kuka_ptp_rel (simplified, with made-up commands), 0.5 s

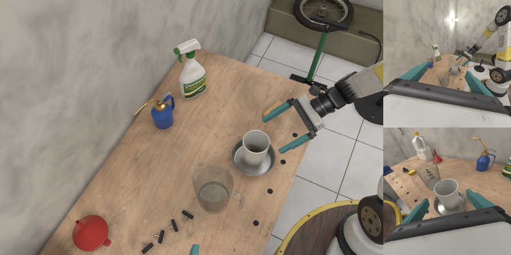R joints 49 13 -7 133 62 66 30, 437 -295 143, 59 63 -50, 73 -68 0, 110. L joints -8 -21 -35 108 47 89 68, 384 184 488, 36 -85 -39, -93 -27 -27, 110. Camera 354 292 1112, 29 -43 -85, -88 -47 -6

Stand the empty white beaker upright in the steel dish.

R: PTP_REL {A1 0.19, A2 -7.62, A3 -1.47, A4 -3.63, A5 -5.34, A6 6.23, A7 9.93}
L: PTP_REL {A1 -0.02, A2 0.06, A3 0.00, A4 -0.02, A5 0.02, A6 -0.01, A7 -0.01}
